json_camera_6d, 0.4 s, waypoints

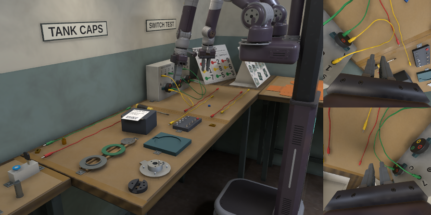R 269 -239 1643, -2 87 49, -100 3 -9, 18. L 79 -159 1412, -15 95 27, 31 30 -90, 18. Base. Camera 468, -2 -95 -32
{"right": {"position": [0.269, -0.239, 1.643], "rotation": [0.093, 0.485, -0.869, -0.996, 0.032, -0.089], "gripper": 0.018}, "left": {"position": [0.079, -0.159, 1.412], "rotation": [0.940, 0.050, 0.338, 0.308, 0.301, -0.903], "gripper": 0.018}, "base": [0.000, 0.000, 0.000]}

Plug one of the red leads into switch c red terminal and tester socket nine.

{"right": {"position": [0.330, -0.236, 1.696], "rotation": [-0.286, 0.479, -0.830, -0.957, -0.093, 0.276], "gripper": 0.018}, "left": {"position": [0.110, -0.123, 1.371], "rotation": [0.714, -0.063, 0.697, 0.692, 0.213, -0.690], "gripper": 0.018}, "base": [0.000, 0.000, 0.000]}
